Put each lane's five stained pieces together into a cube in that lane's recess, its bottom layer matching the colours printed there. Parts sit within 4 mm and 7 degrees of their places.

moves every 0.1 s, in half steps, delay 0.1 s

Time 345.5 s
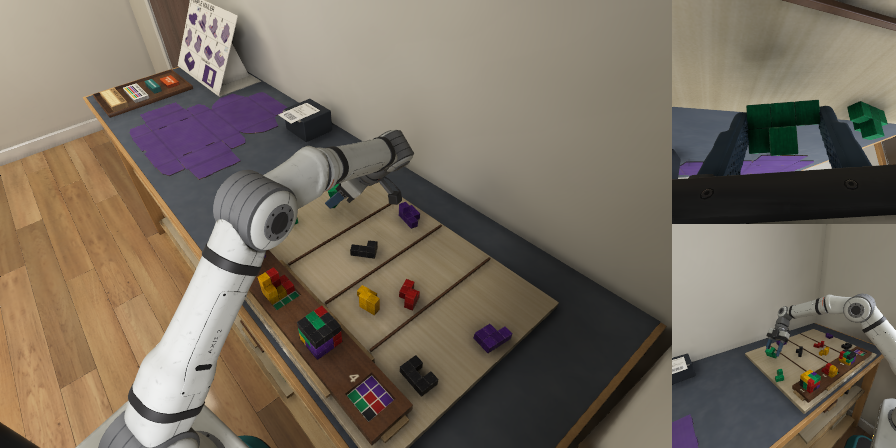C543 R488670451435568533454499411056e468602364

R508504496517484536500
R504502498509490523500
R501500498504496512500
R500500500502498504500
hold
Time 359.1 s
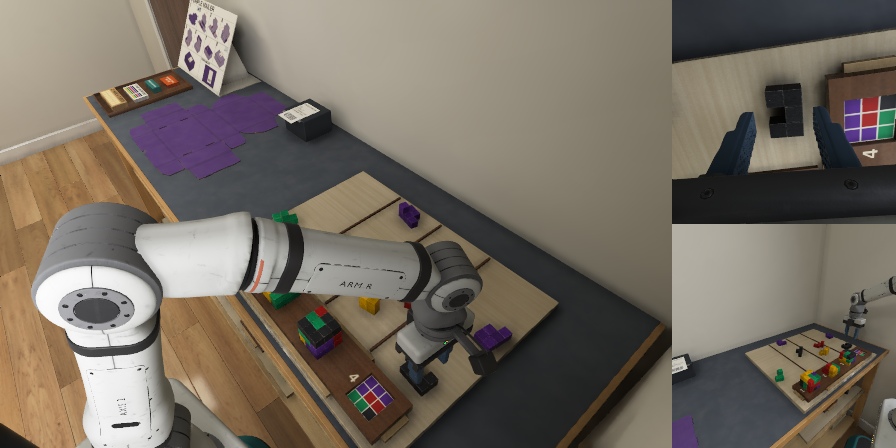C543 R527664333500600500417500444047e442570312

R501558498
R500550500
R500540500
R500530500
R500514500
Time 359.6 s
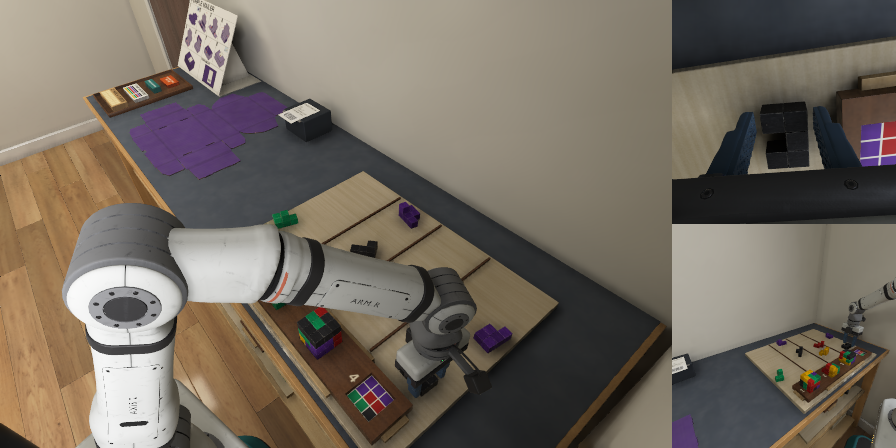C543 R527676332499600500417499444047e448571314

hold
R500500500
R500500500501500498483
hold
hold
hold
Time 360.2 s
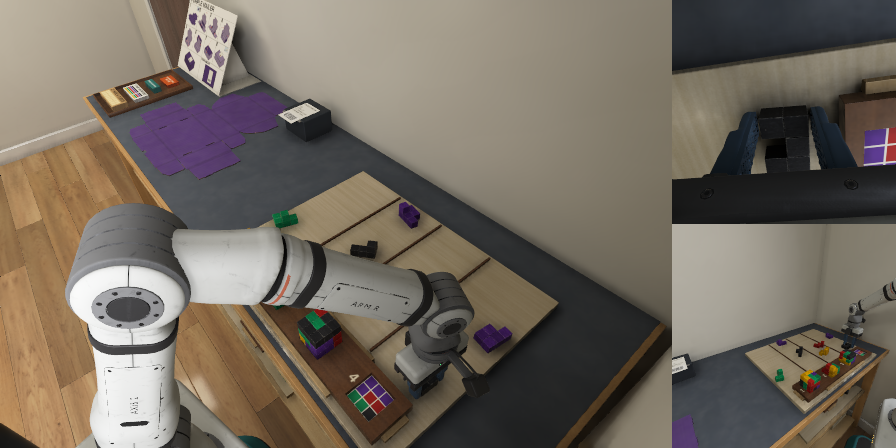C543 R527677332500600500417500444038e447571314

hold
hold
R500500500500500500490
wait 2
R500484500
R500466500
R503450507498494499500
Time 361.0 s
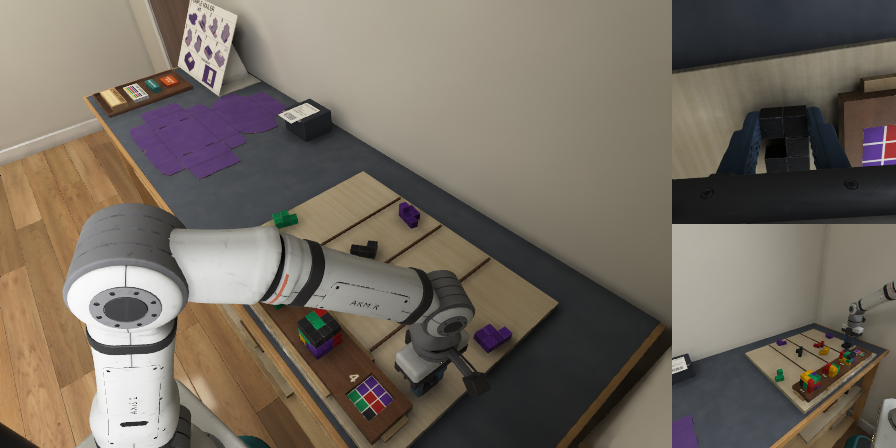C543 R527674332500600500417500444037e446571313

R507450514498484499500
R516472530500466500500
R523498542500450500500
R530518549499440502500
R529520551500440500500
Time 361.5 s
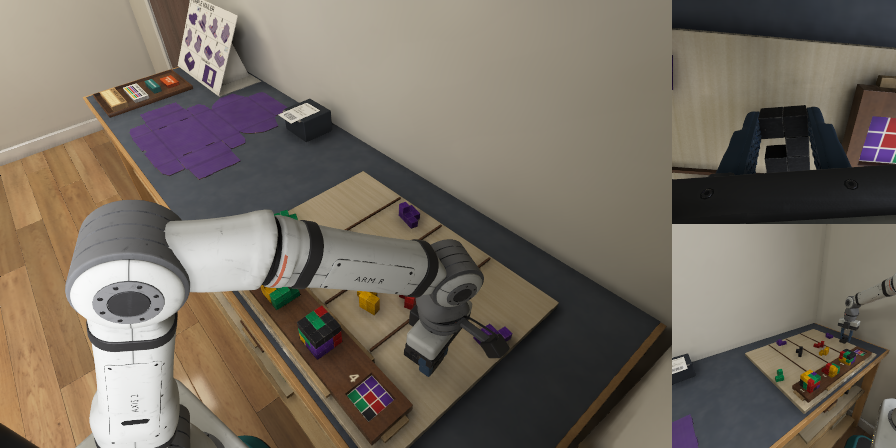C543 R532669341500600499441500419037e449572316

R522516539500456500500
R512510525501472498500
hold
R501502503500496500500
R500500500
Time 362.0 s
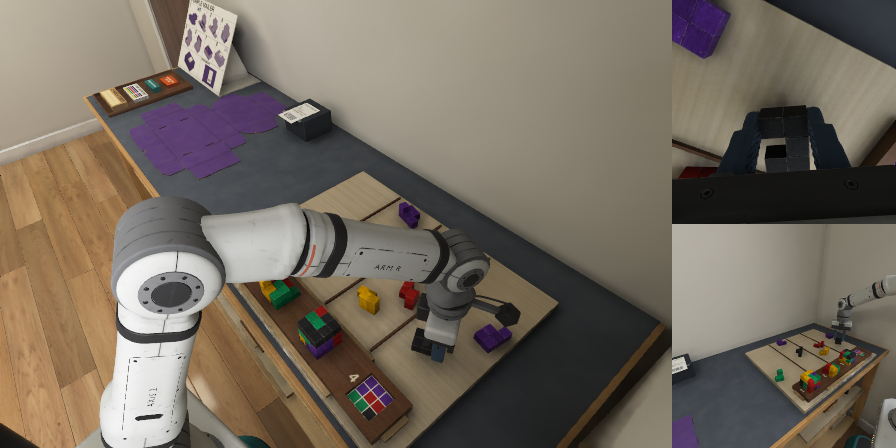C543 R535671347501600500462500408037e453574319

hold
R500502500
R500514500
R500526500
R500526500
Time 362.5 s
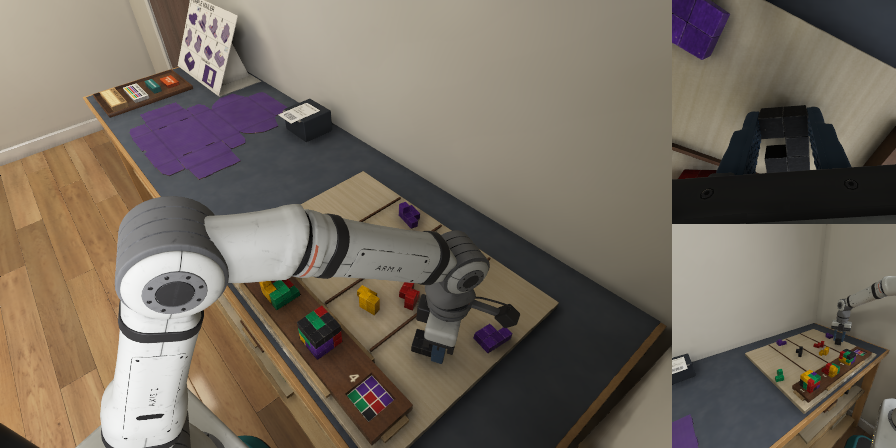C543 R535674347500600500462500408037e455575319

R500520500500500500510
hold
hold
hold
hold
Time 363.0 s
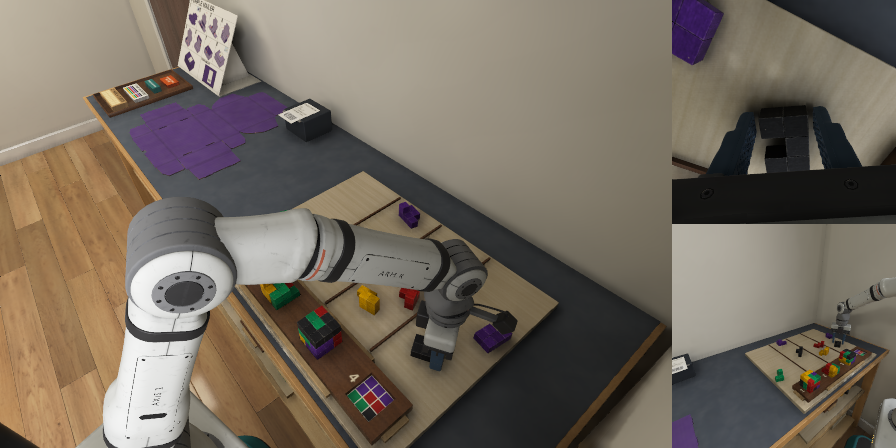C543 R535677347500600500462500408047e456575320

hold
R500488500
R500476500500502500500
R498468499499508497500
R498468499497516493519
R496476499492530487500
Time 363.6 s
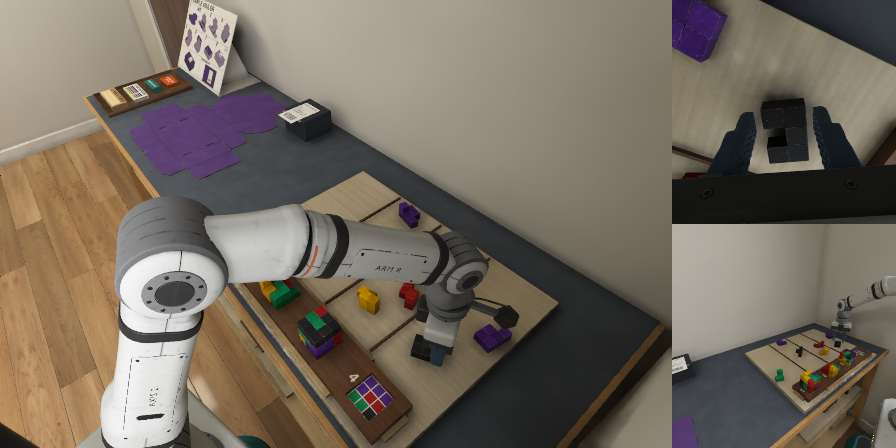C543 R535671347503600499456500410048e452574319

R496484499488544482500
R493488500484556477500
R493488500478564476500
R493486500472572477500
R493484500468576479500
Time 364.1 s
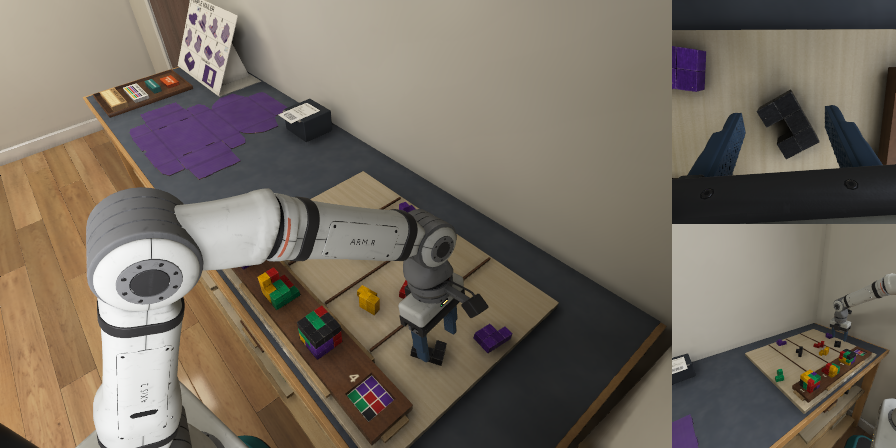C543 R533667347516596476418499443066e447572322

R491484499465578484500
R490484501463578490500
R493484500463578494500
R491486499462574499500
R491488499467564502500
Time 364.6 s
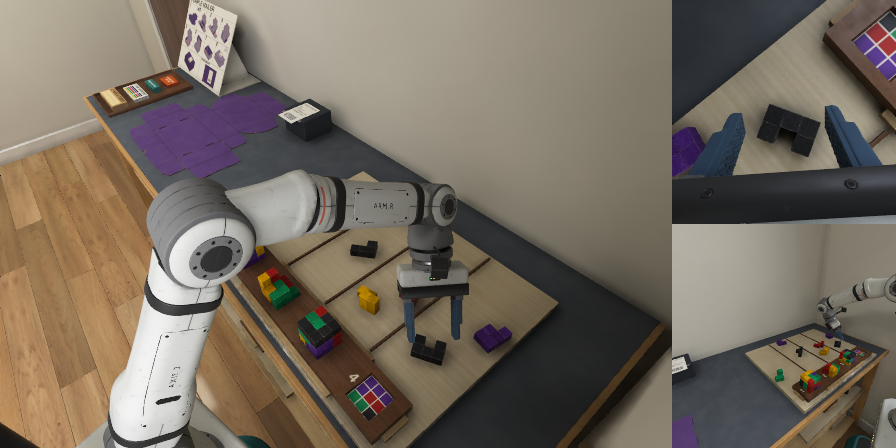C543 R531663347494581441400499509066e461581334

R493490500475552505500
R496492499482536505500
R498496499488522504500
R498498499494510501500
R498498499499504502500
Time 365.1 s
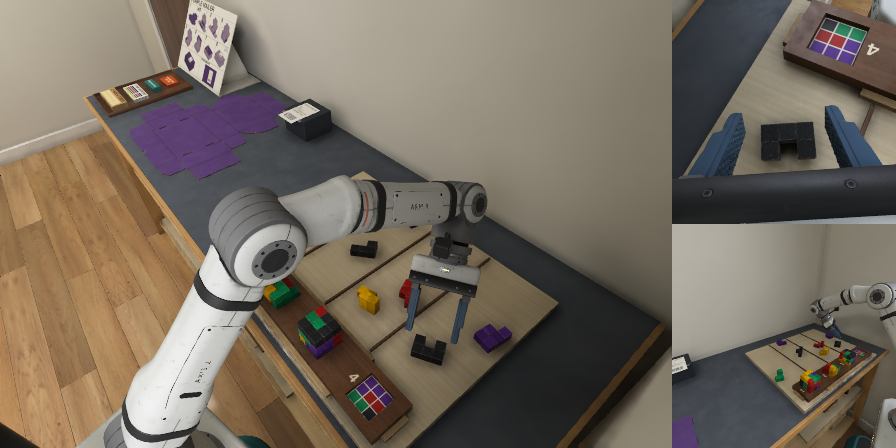C543 R530662347473570434408501538066e470588339

hold
hold
R500526500
R499550502
R501558503
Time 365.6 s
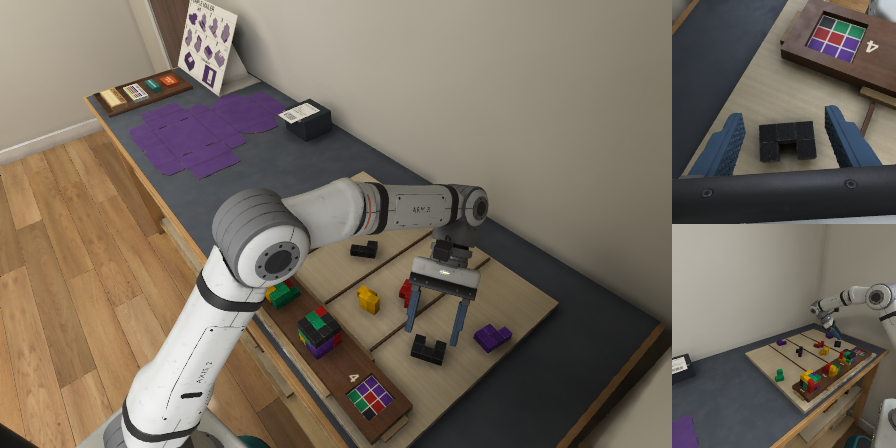C543 R530667347472570434408500539066e472589340

R500550500
R500540500501500498500
R500530500
R500516500
hold
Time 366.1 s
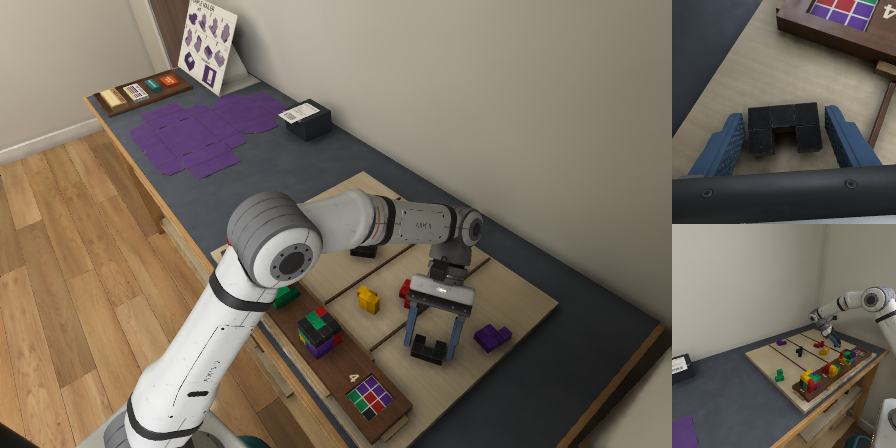C543 R530676347473570434408500539066e474592341

hold
R500498500500500500483
hold
hold
R500500500
hold
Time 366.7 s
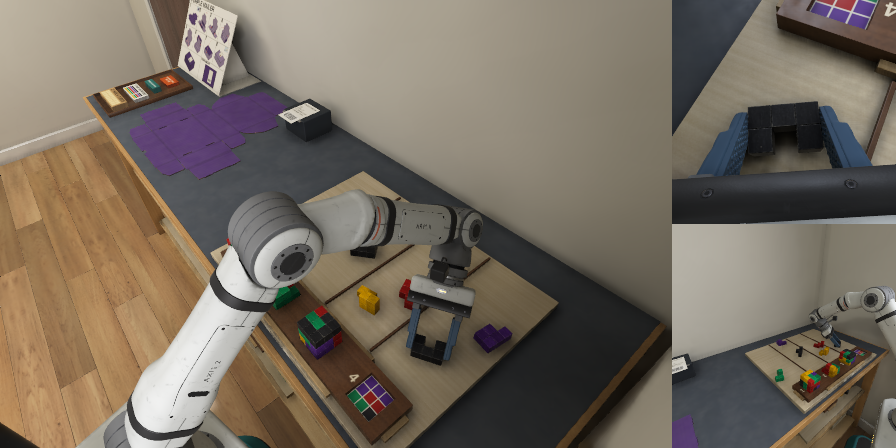C543 R530676347473570434408500539056e474592341

hold
R500484500500500500490
R500466500
R500436500
R497418501500498500500
R491422503504490498500
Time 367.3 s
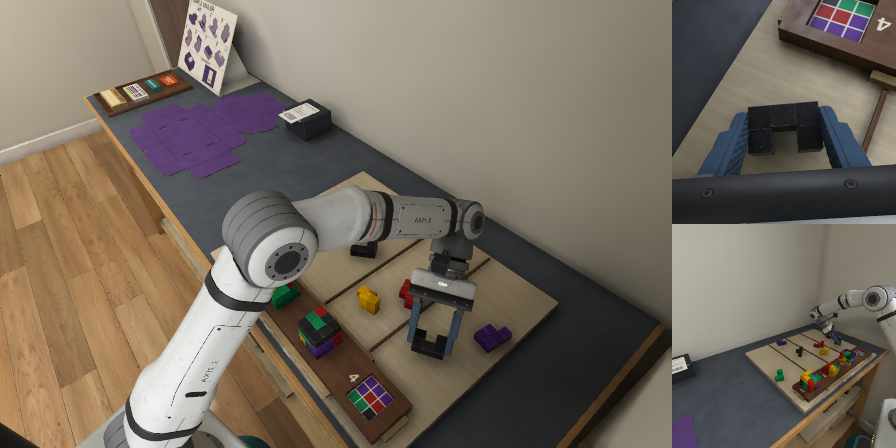C543 R530667347473571435408500539056e471589339

R483440508509480497500
R469464518521466494500
R454484525531450494500
R440494532540434498500
R434496538545426501500
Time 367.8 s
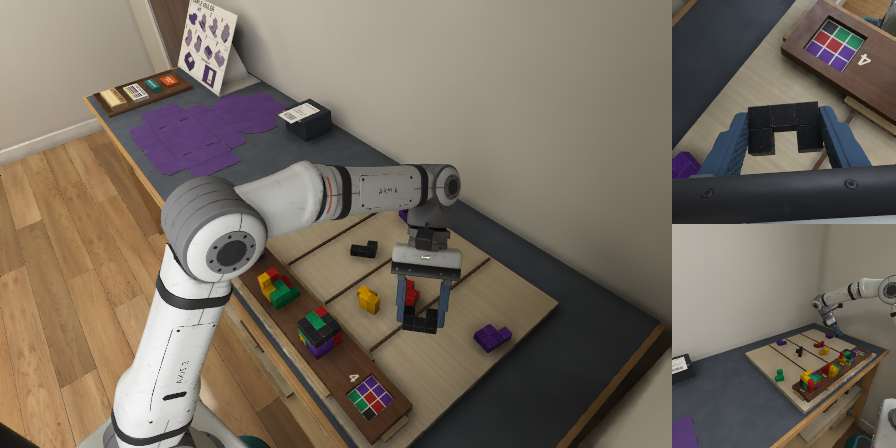C543 R522656351495582443400500509056e450575331

R430496540548422508500
R429496541548420515500
R430496540545420523500
R430496540542420528500
R431496543537420534500
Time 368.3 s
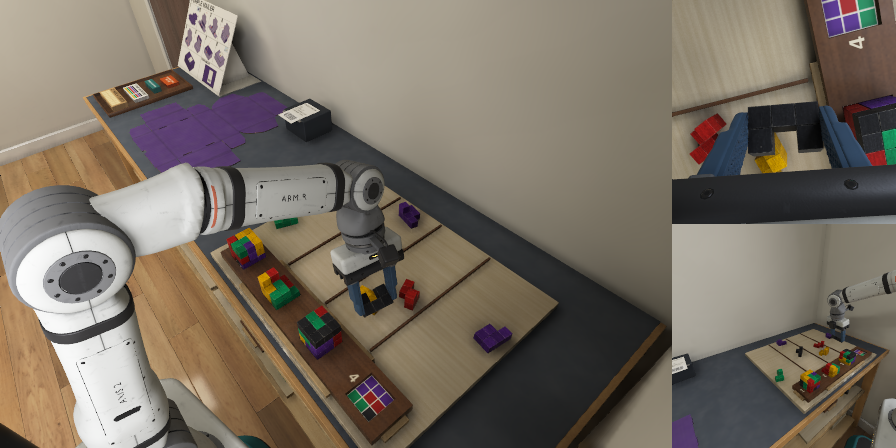C543 R504655362510598485420499440056e427567314

R431494543531420540500
R431496543523420544500
R429496541519420547500
R429496541512420551500
R431494543504420551500
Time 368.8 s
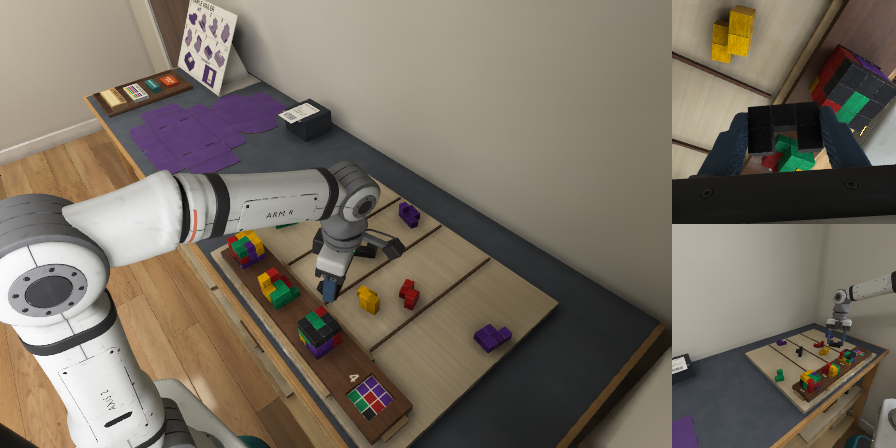C543 R485654372475597504480499402056e430568317

R431496543497420551500
R430496540491422549500
R438496535486430543500
R449498529484442535500
R465502520487458523500
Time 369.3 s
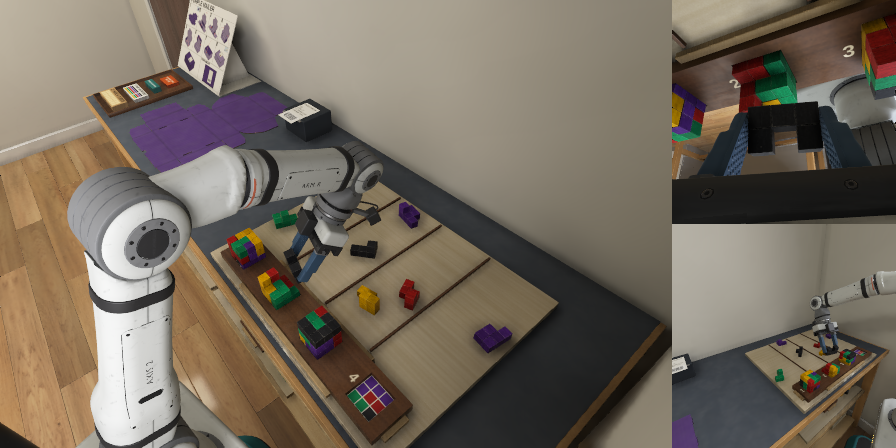C543 R468653383445578470547499412056e442574336

R478508512491474513500
R489514505496488507500
R496520502
R500514500
hold
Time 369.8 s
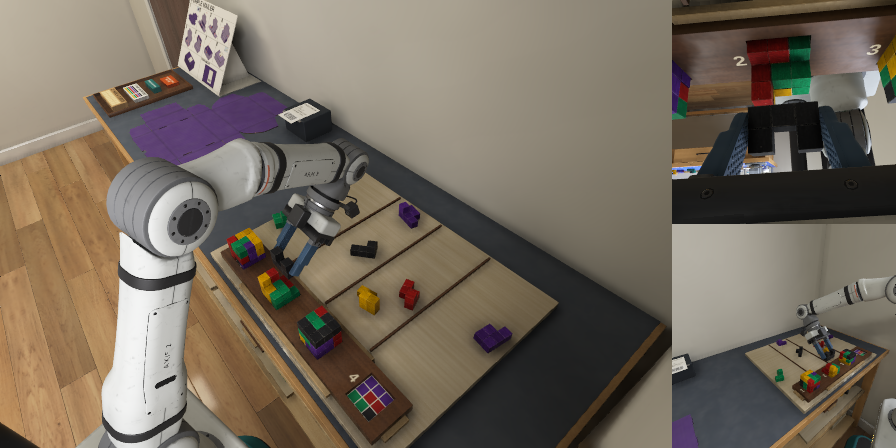C543 R463656385444570456561500421056e444577342

hold
R502510501
R502520501498500499500
R502530501
R500534500
